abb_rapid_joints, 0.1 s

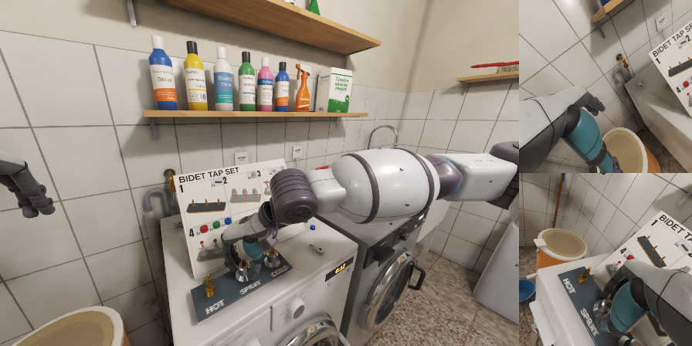R joints 147 64 -109 136 73 -56 44, 592 -148 63, 0 -2 -100, 82 57 -1, 33, tips 21 31 153, 30 84 154, 6 84 154. L joints 133 60 -65 125 -102 97 -119, 643 223 264, 0 0 -100, -100 0 0, 119, tips 22 14 152, 30 -130 154, 6 -130 154. Torso joints 292. Base. Head -25 18. Camera 259 -39 435, 86 -40 -31, -42 -91 0
T_ROB_R: MoveAbsJ [147.4,64.1,-108.6,135.6,72.7,-56.0,43.5], vmax, fine, tool0;
T_ROB_R: g_MoveTo 32.8;
T_ROB_R: Set_thumb [20.6,30.8,152.9];
T_ROB_R: Set_index [29.7,84.2,154.2];
T_ROB_R: Set_middle [5.8,83.9,154.0];
T_ROB_L: MoveAbsJ [133.1,60.0,-64.7,124.7,-102.3,97.3,-119.3], vmax, fine, tool0;
T_ROB_L: g_MoveTo 119.0;
T_ROB_L: Set_thumb [21.5,13.6,151.9];
T_ROB_L: Set_index [29.9,-129.6,153.6];
T_ROB_L: Set_middle [5.8,-130.1,154.5];
Set_torso [291.7];
Set_base [0.0,0.0,0.0];
Set_head [-25.0,18.4];

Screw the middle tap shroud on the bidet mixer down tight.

T_ROB_R: MoveAbsJ [146.3,65.6,-108.3,131.2,87.7,-49.1,16.4], vmax, fine, tool0;
T_ROB_R: Set_thumb [20.9,31.0,153.0];
T_ROB_R: Set_index [30.1,83.7,154.1];
T_ROB_R: Set_middle [5.5,83.7,154.0];
T_ROB_L: MoveAbsJ [133.0,60.0,-64.8,124.6,-102.3,97.3,-119.3], vmax, fine, tool0;
